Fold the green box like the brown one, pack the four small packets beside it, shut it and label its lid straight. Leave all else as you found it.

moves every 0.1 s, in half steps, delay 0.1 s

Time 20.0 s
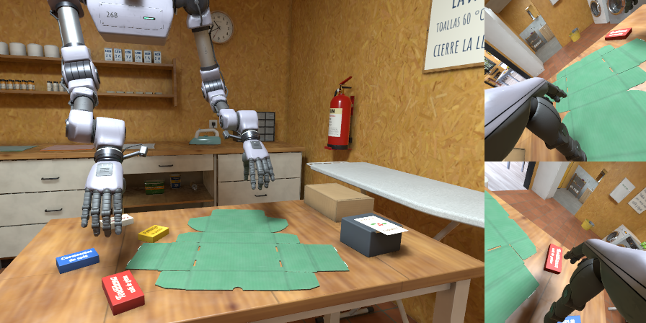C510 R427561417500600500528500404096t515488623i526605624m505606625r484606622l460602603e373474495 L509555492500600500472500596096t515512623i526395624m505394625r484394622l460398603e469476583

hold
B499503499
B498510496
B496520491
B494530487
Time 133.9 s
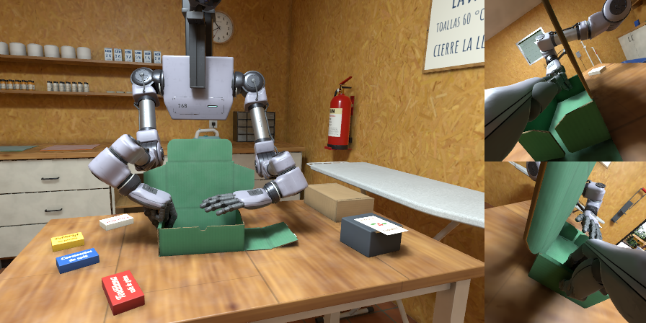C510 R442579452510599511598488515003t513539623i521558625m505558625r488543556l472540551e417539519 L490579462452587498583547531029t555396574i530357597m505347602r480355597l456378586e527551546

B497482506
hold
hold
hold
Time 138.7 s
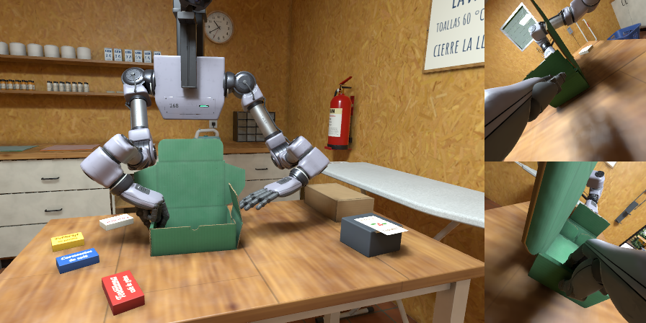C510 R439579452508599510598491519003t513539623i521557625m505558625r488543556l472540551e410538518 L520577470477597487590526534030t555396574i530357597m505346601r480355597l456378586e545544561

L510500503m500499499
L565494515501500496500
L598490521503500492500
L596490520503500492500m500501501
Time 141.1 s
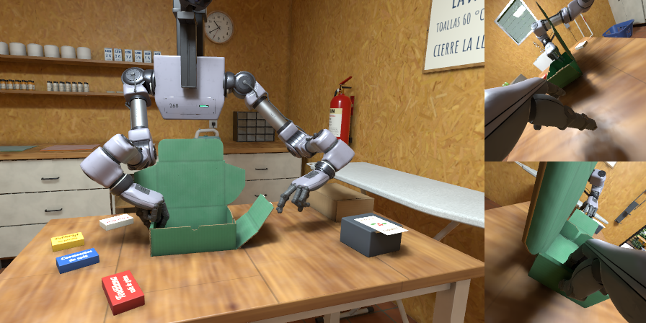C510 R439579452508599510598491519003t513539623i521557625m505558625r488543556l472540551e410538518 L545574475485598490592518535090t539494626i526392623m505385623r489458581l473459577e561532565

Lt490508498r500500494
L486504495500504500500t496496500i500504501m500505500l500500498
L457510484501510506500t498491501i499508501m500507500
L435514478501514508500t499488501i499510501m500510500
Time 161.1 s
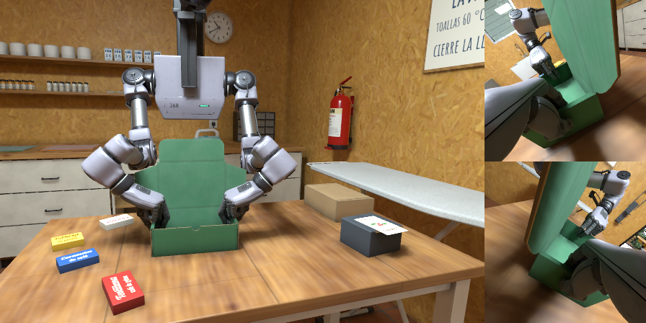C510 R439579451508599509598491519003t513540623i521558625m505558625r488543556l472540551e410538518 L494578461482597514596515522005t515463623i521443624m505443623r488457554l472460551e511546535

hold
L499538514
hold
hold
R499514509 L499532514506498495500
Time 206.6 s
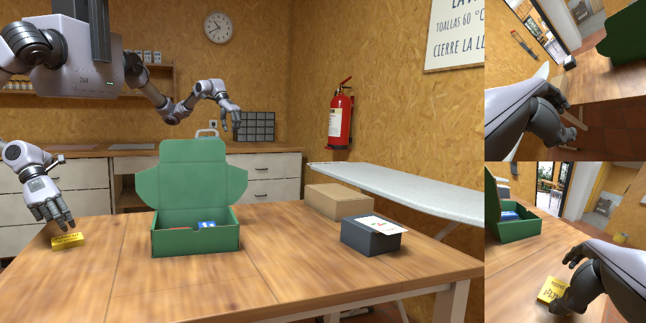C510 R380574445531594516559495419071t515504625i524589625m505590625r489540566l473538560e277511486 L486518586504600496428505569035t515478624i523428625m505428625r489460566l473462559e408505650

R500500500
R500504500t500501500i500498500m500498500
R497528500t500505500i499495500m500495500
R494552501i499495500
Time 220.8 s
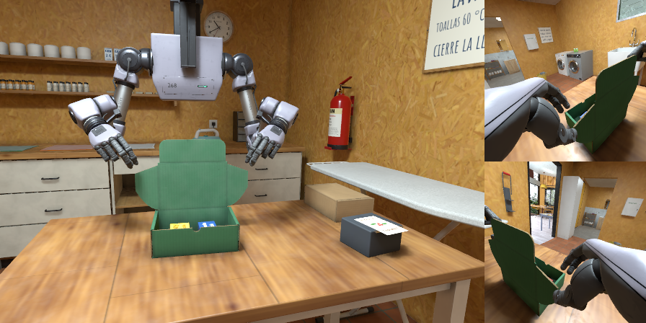C510 R421535462552585507545479413040t515520624i523574625m505575625r489540566l473537560e367534551 L508535479451586488511521597039t515480624i523426625m505426625r489460566l473462559e518535579

hold
hold
R510516500500498500500t500502500i500498500m500499500 L488516499t500498500i500501500m500502500
R520532502t500505500i500495500m500496500 L480532498t500495500i500505500m500505500
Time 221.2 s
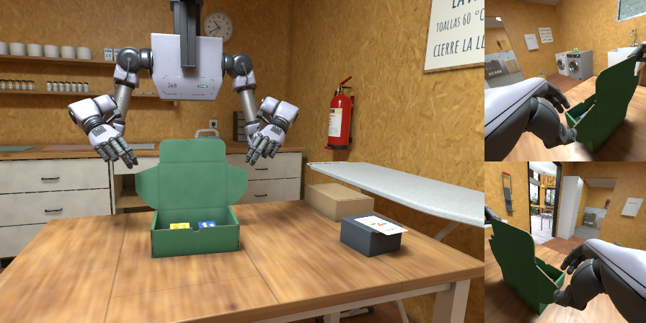C510 R421536462552585507545479413040t515520624i523574625m505575625r489540566l473537560e367534551 L508535479451586487512521597039t515480624i523426625m505426625r489460566l473462559e519534580

R521536505 L477536498
R519532504t500504500i500495500m500496500 L482532497t500495500i500504500m500505500
R519530501t500504500i500495500m500496500 L484532495t500496500i500504500m500505500
R516526502i500495500m500496500 L484528495t500496500i500504500m500505500
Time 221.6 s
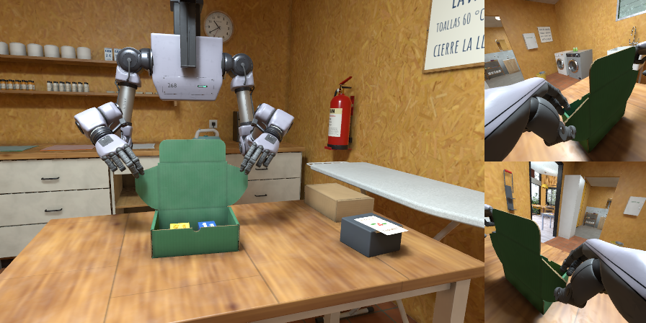C510 R425543463552585507546479414030t515525624i522568625m505570625r489540566l473537560e375536554 L503543478450586487511521597028t515475624i522431625m505431625r489460566l473462559e510536580

R509516501t500504500i500495500m500496500 L490516497t500496500i500504500m500505500
Rt500504500i500495500m500496500 Lt500496500i500505500m500505500
Rt500504500i500495500m500496500 Lt500496500i500505500m500505500
Rt500504500i499495500m500496500 Lt500496500i500505500m500505500
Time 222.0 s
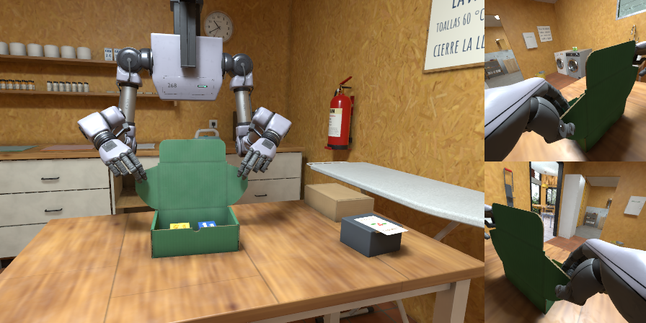C510 R427546463552585507546479414019t515529624i522562625m505565625r489540566l473537560e379537556 L502546478450586488511521597018t515470624i522436625m505438625r489460566l473462559e506537580

Rt500504500i499495500m500496500 Lt500496500i500505500m500505500
Rt500504500i499494500m500496500 Lt500496500i500505500m500505500
Rt500504500i499494500m500495500 Lt500496500i500505500m500505500
Rt500504500i499494499m500495500 Lt500496500i500505500m500505500
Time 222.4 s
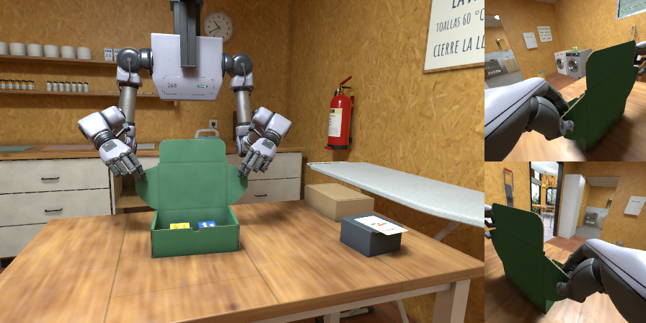C510 R427546463552585507546479414009t515534624i521556626m505560625r489540566l473537560e379537556 L502546478451586487511521597007t515465624i521442625m505444625r489460566l473462559e506537580

Rt500504500i500498499m500495500 Lt500501500i500505500m500505500
Rt500499500m500495500 Lt500498500i500502500m500501500
Rt500499500m500495500 Lt501491497i500504498m500503498r500500499l500500499
Rt500505499i500497499m500499499 Lt502482494i500506497m500505496r500500497l500500497
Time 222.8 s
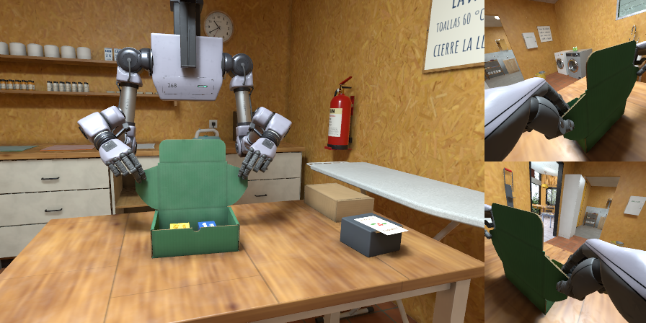C510 R427546463552585507546479414004t515535625i521555625m505554625r489540566l473537560e379537556 L502546478451586487511521597003t515465625i521446626m505448625r489460566l473462559e506537580

Rt501513496i499493498m500497498r500500498l500500498 Lt502479492i499509496m500507496
R501500498499498502500t502519494i499491497m500495497r500500497 L500500497500502500500t502482493i499510496r500500497
R505498489496486505500t502517494i499489496m500495497r500500497l500500497 L498498489498514496500t502482493i499511495m500507496r500500497l500500498
R510498480493472510500t502516494i499488495r500500497 L498496479497526490500l500500498
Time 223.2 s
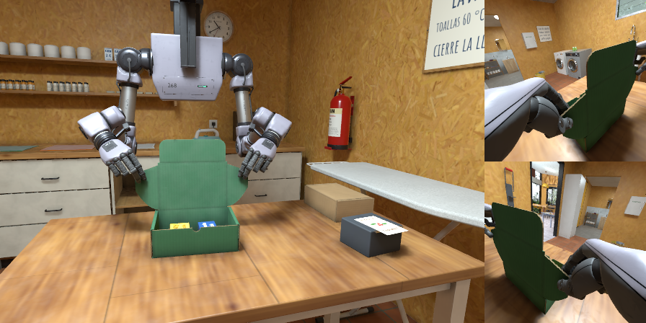C510 R427546463551586508547479414000t515539624i521554626m505550624r489540564l473537558e379537555 L502546477451586488513521597000t515461624i521445625m505450624r489460562l473462556e506537579

R513496475492464511500t502517493i499487494m500496497r500500497l500500498 L496496475496532485500i499511496m500507497r500500497l500500498
R515496479490464510500i499488495r500500497l500500498 L493496475495534486500i499510496m500506497l500499498
R515498483487466511500r500500497l500500498 L489498477494536488500r500499497l500499498
R518498486487466511500i499490496m500497499r500501497l500500498 L490498480492534487500
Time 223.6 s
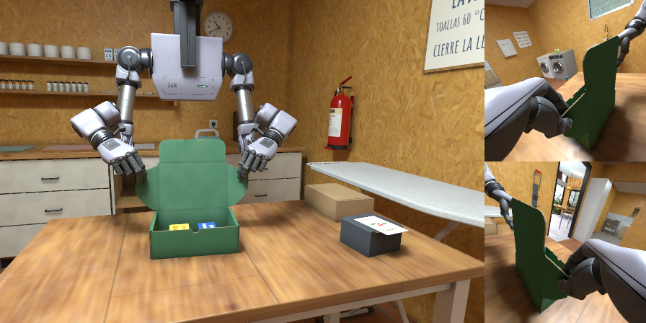C510 R429546458540591513571479433000t515538624i521553625m505550623r489540560l473537555e381535542 L501546472459591497541521589000t515462624i521447625m505451624r489460559l473461553e509534567

R519498487489464509500 L487498483491534486500r500499498l500499498
R520500490487464508500t503518493m500496498r500501498l500501498 L486498485489534487500
R519500491485466507500 L485500487490534490500
R519500494484466505500 L485500487490534490500m500507496r500499499l500499499
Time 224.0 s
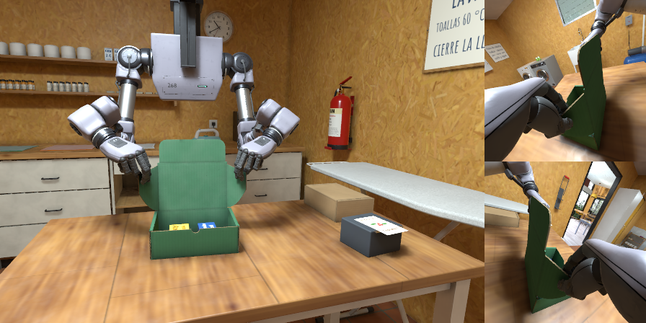C510 R432546456532594514585478452000t514539624i521552625m505551624r488541557l473538553e385533535 L500545469466594499561522576000t514461624i521447625m505450624r488459557l472460551e509532560

R518500496485466504500m500495497r500501499l500501499 L484500488487534491500
R518502496484466501500 L483500490486534492500
R520502497484464501500 L481502492486534495500
R520502500486464499500m500494496r500501499l500501499 L481502492487534498500
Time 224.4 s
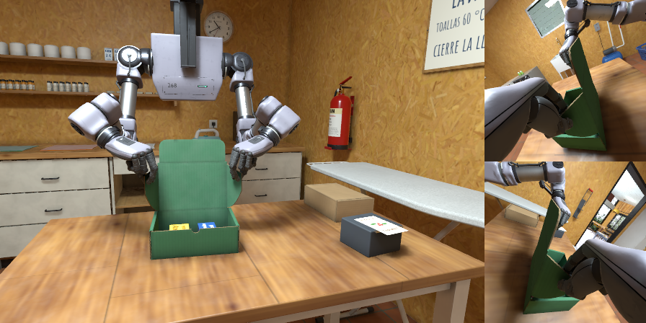C510 R436546454527596510595476478000t515539624i521552625m505552624r488542556l472539552e390530528 L497545466472596498579524556000t514461624i521447624m505450625r488458556l472460551e507529552

R522502501486466495500 L480502493487534498500
R520502502486466495500 L479502495486534499500i499508498m500509495r500499500
R519502504486466495500 L478502496487532501500
R519502504487468493500 L481502499487530501500
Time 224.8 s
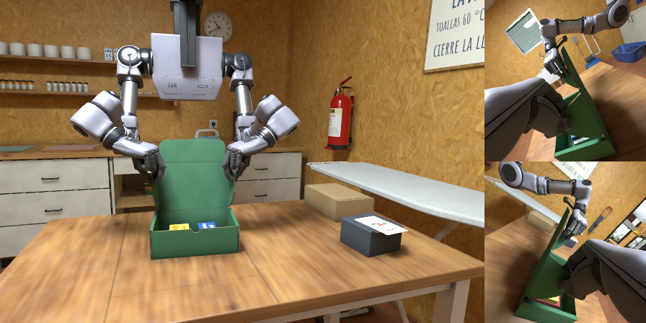C510 R440545454527596507596473506000t515539624i521552625m505553624r488543555l472540551e394527523 L493545465472596495591528532000t514461624i521448625m505449625r488457556l472460551e506526546

R510502503494480495500t504516494m500491495 L487502501492520501500
R504502501497492498500 Lt504482493m500511493
L497502500
R502502501
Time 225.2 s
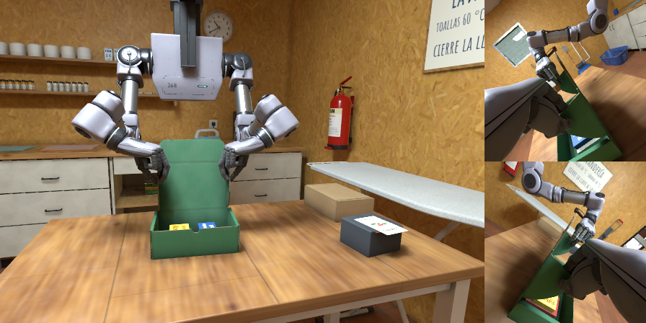C510 R442546454528596506594471520000t515539624i521552625m505553624r488543555l472540551e396526520 L491545464471596494594529519000t514461624i521448625m505448625r488457556l472460551e505525543

Rt502512495i499493497m500493496 Lt503486495i500505498m500508495
Rt501504499i500498499m500498499 Lt501495498i500502499m500503498
Rt500499500i500501500m500501500 Lt500501500i500499500m500499500
hold
Ri500501500m500501500 Li500499500m500499500
Rt501500500i500501500m500501500 Lt500500499i500499500m500499500
Rt501498500i500503500m500503500 Lt500502500i500497500m500497500
Rt501493500i501509500m500507500r500499503l500499502 Lt501507500i501492500m500492500r500501503l500501502
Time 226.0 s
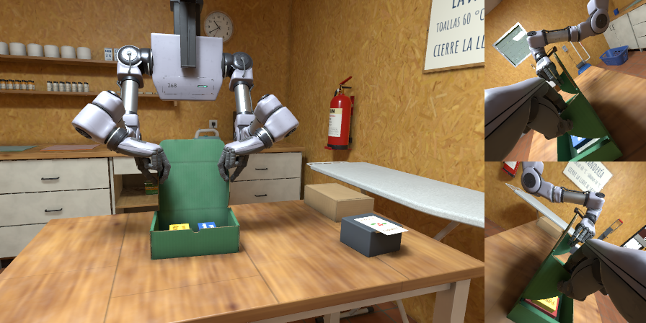C510 R442546454529596506594471520002t514537624i521553625m505555625r488543555l472540551e396526520 L491545464471596494594529519002t514464624i521447625m505447626r488457556l472460551e505525543

Rt501488500i501512501m500511501r500497506l501498505 Lt501511500i501489500m500489500r500501505l501502505
Rt501486500i501513501m500511501r500498507l501498506 Lt502515500i501487501m500488500r500501505l501502506
Rt501488499m500508500r500498506l500499505 Lt502513499i501491500m500491499r500501505l500502505
Rt500492499m500504500r500500505l500500504 Lt502509499m500495500r500501504l500501504
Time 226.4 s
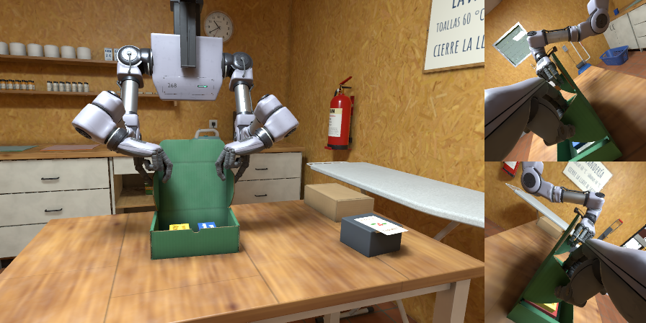C510 R442546454529596506594471520026t515524624i522565625m505565625r489541561l473538555e396526520 L491545464471596494594529520025t514476624i522436625m505436626r488458560l473462555e505525543

Rr500500503 Lr500502504
Rt500501500 Lt501500500
Rt500503501 Lt500497500
Rt500505501 Lt499495501
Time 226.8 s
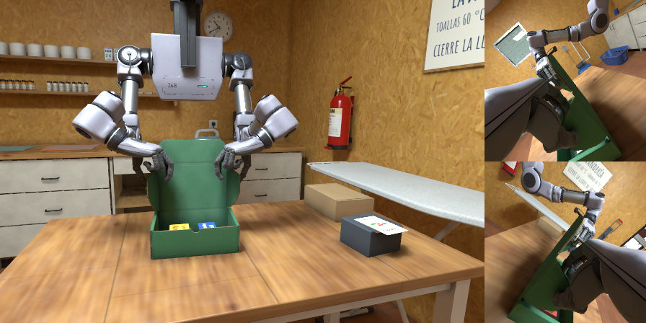C510 R442546454529596506594471519038t515516623i522569626m505569625r489540566l473538559e396526520 L491545464471596494594529520040t516485623i522431625m505431625r489460565l473463559e505525543

Rt500506501 Lt499494501
Rt500506500 Lt499494501
Rt500506500 Lt500494500
Lt500494500
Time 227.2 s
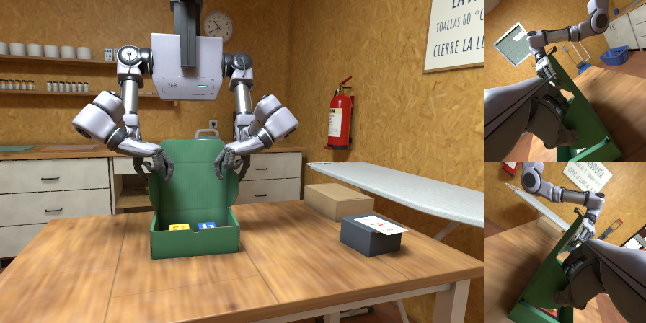C510 R442546454529596506594471519035t515520625i522569626m505569625r489540566l473538559e396526520 L491545464471596494594529520036t515482625i522431625m505431626r489460566l473463559e505525543

Rt500505500
Rt501505499 Lt500495500
hold
R496494499502504501500 L504496501501496498500t500496499
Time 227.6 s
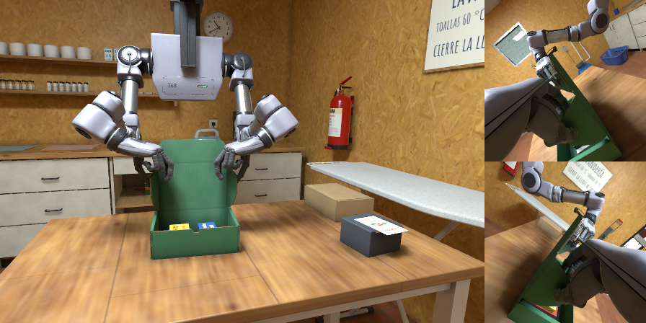C510 R442546454529596506594471519032t515523625i522569626m505569625r489540566l473538559e396526520 L491545464471596494594529520032t515478625i522431625m505431626r489460566l473463559e505525543

R494490498503510502500 L506490502503490500500
R492488497503512502500 L509488501504488501500t500498499
R490486497506512502500 L512486501506488499500
R484474495508516503500t500501500 L516476502507484500500
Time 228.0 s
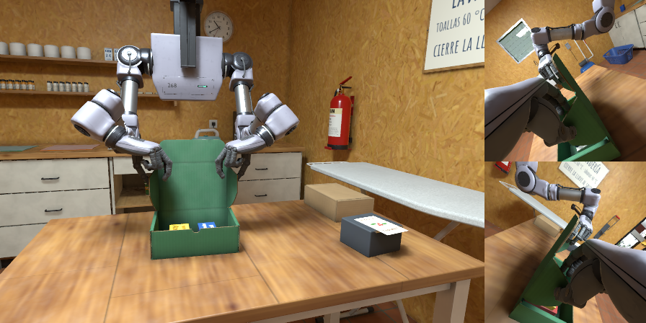C510 R441544454528596506595472514030t516524624i522569626m505569625r489540566l473538559e395526521 L492544465472596494592529525030t515476624i522431625m505431626r489460566l473463559e506525544

R477462494508522503500 L522464504510478500500t501500500
R472452494509528504500t499500500 L527452507510472500500t500501500
R472452494511528505500t499499500 L530450507510472500500t500502500
R482468497508518503500 L519468504507482500500t500501500
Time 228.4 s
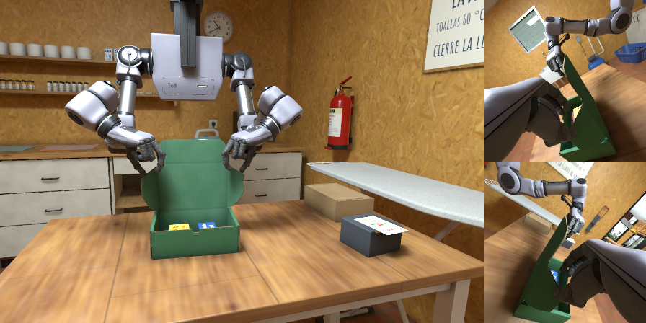C510 R436537453526596508596474497029t515525624i522569626m505569625r489540566l473538559e390526521 L497536466473596496587526542030t515476624i522431625m505431626r489460566l473463559e509526546

hold
Lt500499500
hold
hold
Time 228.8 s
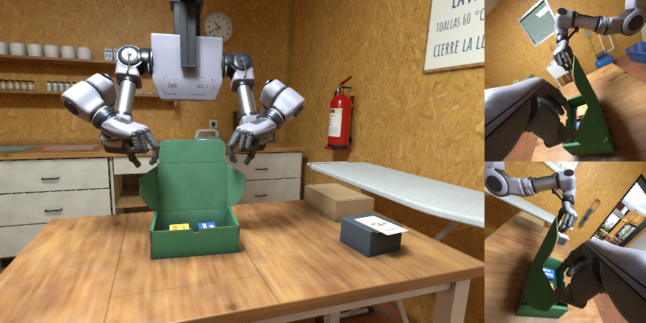C510 R434532453526596509596475488030t515524624i522569626m505569625r489540566l473538559e388526520 L499532466473596497583525549031t515477624i522431625m505431626r489460566l473463559e512526546

R498500499
R493494503490496497500t500496500i500504500m500504500 L502500511491504499500t500504500i500495500m500496499
R486486509471490492500t500493500i501507500m500507500 L507502527472512497500t500507500i501492500m500492499
R482482519461488486500t500490500i501510500m500510500 L511506543460516498500t500510500i501489500m500489500
R479480522458486487500t500489500i501510500m500511500 L513508547455518497500t500511500i501489500m500489500
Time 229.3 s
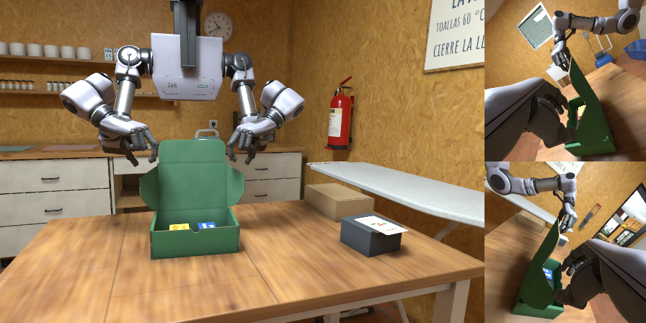C510 R433531453528596500596472494037t515521624i523573626m505573625r489540566l473538559e385527523 L500532468474596489586528543038t515479624i523427625m505427625r489460566l473463559e514528551

R477478518456484486500t500489500i501511500m500511500 L512506545452520498500t500512500i501489500m500489500
R479478515456484486500t500489500i501511500m500511500 L512506541454520499500t500512500i501489500m500489500
R478480516456486486500t500491500i501509500m500509500 L511508543455518497500t500512500i501489500m500489500
R483482517458486487500 L510508541456516496500t500510500i501491500m500490500
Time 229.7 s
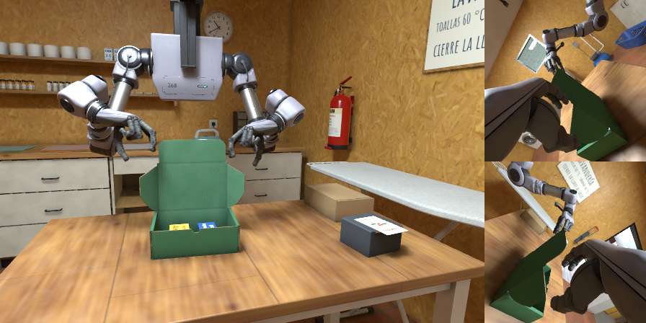C510 R428526456539588473592464515064t515508624i524587626m505586625r489540566l473538559e370529531 L502533477472588461591537519066t515493624i524412625m505413625r489460566l473463559e525531570

R491482513458486487500 L503512534458514497500m500494500
R506480509455486487500 L497518525460512493500
R524478508454488489500 L485524517463506490500
R538476505454490489500 L475528507464500489500
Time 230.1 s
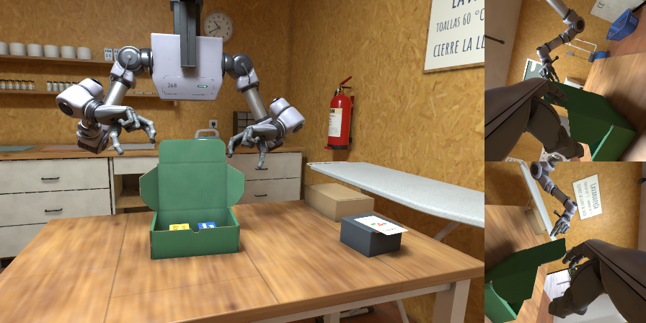C510 R427521458551571452586464537075t515502624i525592626m505592625r489540566l473538559e357528538 L503535484470573438593536498085t515503624i525404625m505403625r489460566l473463559e533530587

R546478504453490490500 L469532502467498488500
R548478502453490490500 L467532501469498488500
R548482502455490490500 L468530499471498489500
R543488502459490492500 L471528499474498488500
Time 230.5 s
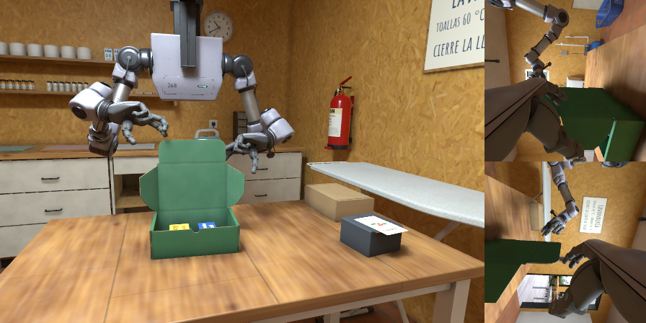C510 R437515458560546435580474555075t515502624i525592626m505592625r489540566l473538559e366532543 L497541484477557421596526490085t515503624i525404625m505403625r489460566l473463559e521534595

R534502497469492495500 L478522499480498490500
R521520495482496497500 L488514499487500493500
R511526495491498499500 L496506499494500498500
hold
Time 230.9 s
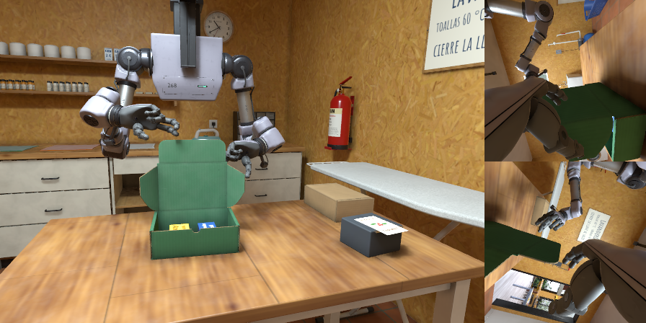C510 R444515458565528430575484564075t515502624i525592626m505592625r489540566l473538559e376535546 L493545483481546413598518488085t515503624i525404625m505403625r489460566l473463559e510536598

hold
R498500499
hold
R501502498
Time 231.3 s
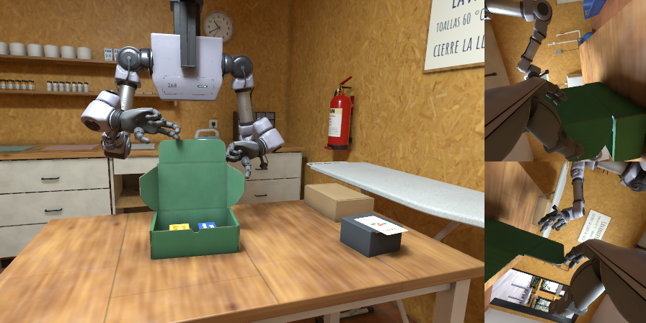C510 R445517458566527430575485564075t515502624i525592626m505592625r489540566l473538559e376535546 L493546483481545413598518488085t515503624i525404625m505403625r489460566l473463559e510536599

R501504496
R501506491
R503506485
R504506478
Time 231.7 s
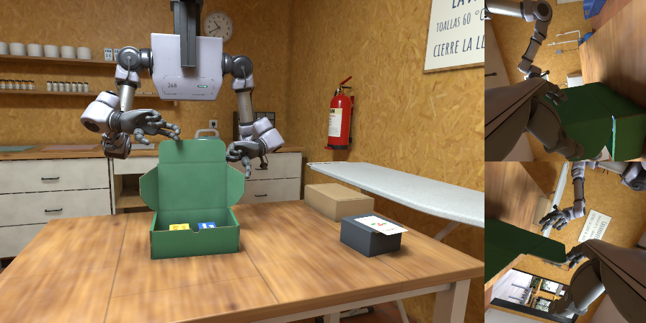C510 R445517456566527430575485564075t515502624i525592626m505592625r489540566l473538559e376535546 L493546483481545413598518488085t515503624i525404625m505403625r489460566l473463559e510536599

R504508474
R507514470i500500499
R506520467
R505528469
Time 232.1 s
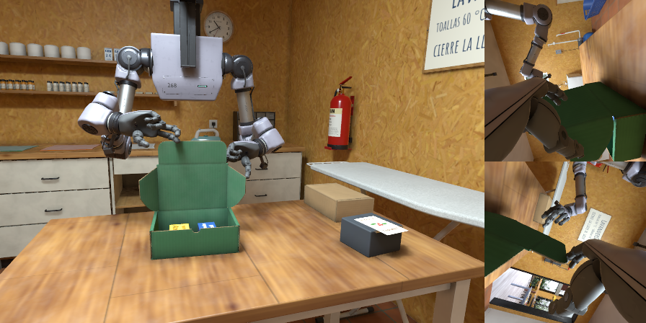C510 R446518450566526430575484564075t515502624i525592625m505592625r489540566l473538559e379534541 L493545483481545413598518488085t515503624i525404625m505403625r489460566l473463559e510536599

R506536472
R504546478
R502554484
R503552490i500500501
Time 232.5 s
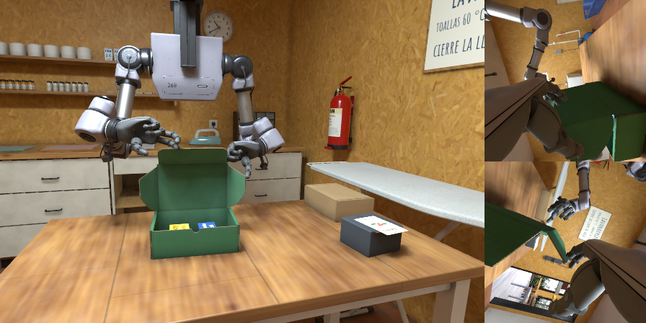C510 R448524443566527430575483564075t515502624i525591625m505592625r489540566l473538559e381533536 L493546483481545413598518488085t515503624i525404625m505403625r489460566l473463559e510536599

R503544490498500503500
R500542493
R500542497i500501500
R499534502 L499500502
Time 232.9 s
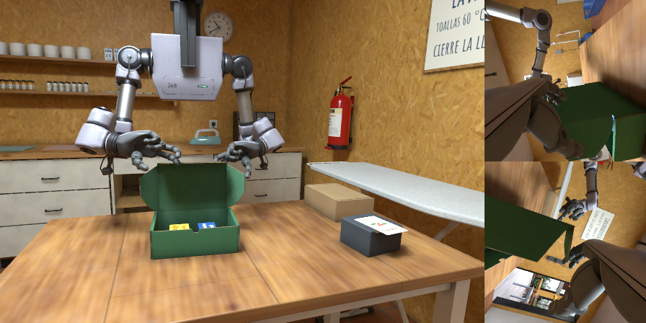C510 R448532441566527430575484564075t515502624i525591626m505592625r489540566l473538559e382533536 L493545483481545413598518488085t515503624i525404625m505403625r489460566l473463559e510536599

R499518502
hold
hold
hold
R492456504t500497500i500504499m500503500
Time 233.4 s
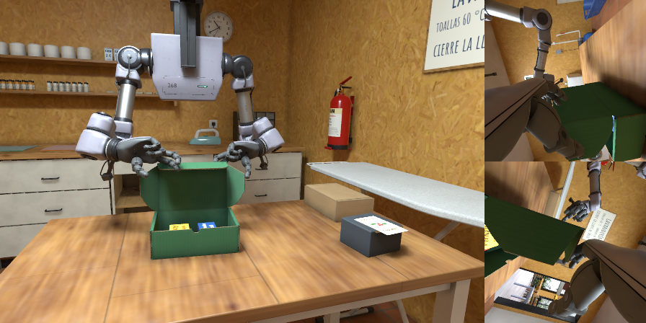C510 R448536441566527430575484564075t515502624i525592626m505592625r489540566l473538559e383533536 L493545483481545413598518488085t515503624i525404625m505403625r489460566l473463559e510536599

R483414510t500495500i501507499m500505500
R460410528i501507499
R444430551i500504500
R440458565502502501500i500499501
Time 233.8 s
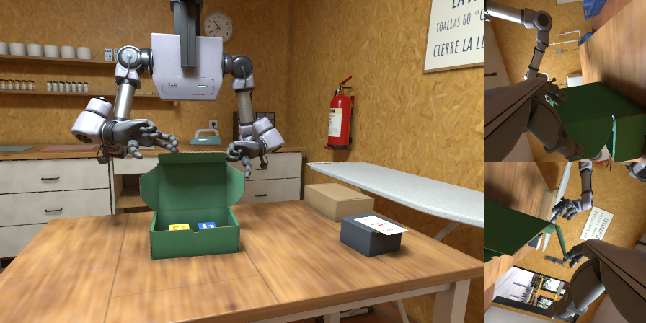C510 R444522444565527429575484564085t514498624i525598625m505596625r489540566l473538559e377532536 L493545483481545413598518488085t515503624i525404625m505403625r489460566l473463559e510536599

R450492565506504502500
R469534564509506504500
R485570558513508507500i500499500
R498596558514512508500
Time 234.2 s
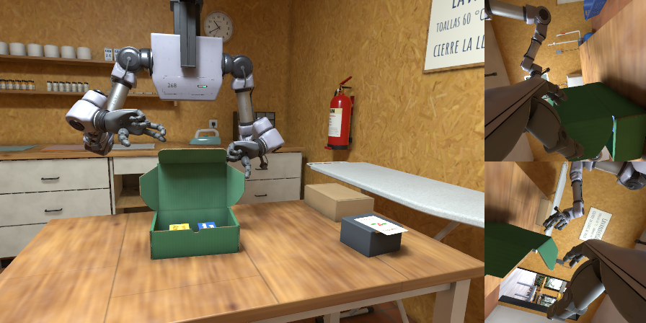C510 R433520457563532429578484561085t514497624i525597626m505597625r489540566l473538559e358531547 L492545483481545413598518488085t515503624i525404625m505403625r489460566l473463559e510536599

R502600551514512508500 L500500500
R513586537513508507500 L494500491
R522568518511506505500 L485500477500502500500
R536540494508502503500 L475498462499504502500
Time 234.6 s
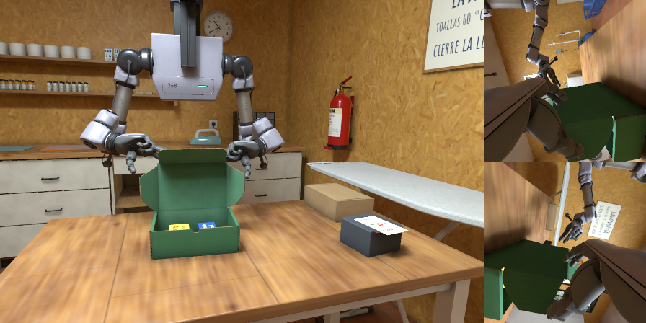C510 R434540468555542428583482553085t514497624i525597626m505597625r489540566l473538559e365535564 L492546483481545413598518488085t515503624i525404625m505403625r489460566l473463559e509536598

R544514480 L470496456
R531500481501498498500 L478498469
hold
hold
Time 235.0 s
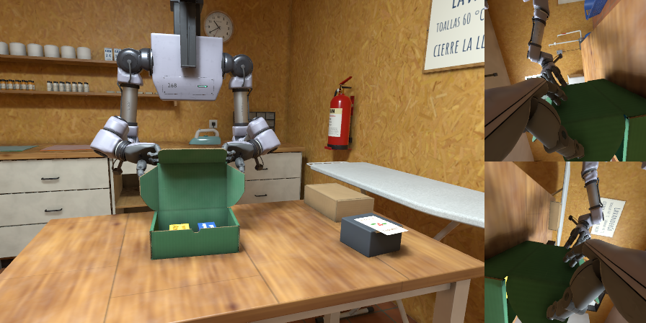C510 R441546465554544429583481552085t514497624i525597626m505597625r489540566l473538559e379537564 L487545475479544413597518486085t515503624i525404625m505403625r489460566l473463559e500538589

hold
R503498492501490496500 L503498492498510506500
R503496485501482491500 L503496485499520512500
R505494484503480490500 L503494482499520512500
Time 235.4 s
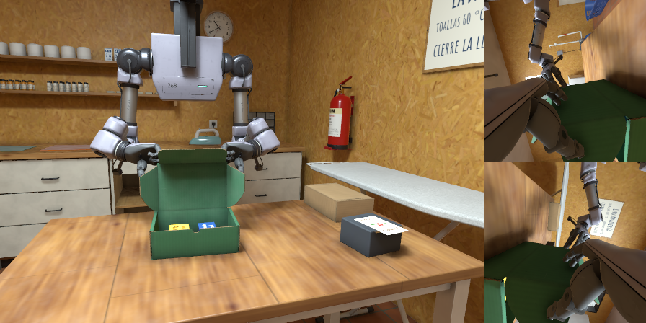C510 R441546466557544431581479554085t514497624i525597626m505597625r489540566l473538559e378537561 L486545475476544413597520483085t515503624i525404625m505403625r489460566l473463559e502537588

R507496487503482490500 L498496486499518509500
R509498494501484491500 L494498491499516509500
R512498497500486493500 L491498491497514508500
R514498498502488494500t500501501 L489498492498512506500t499498501
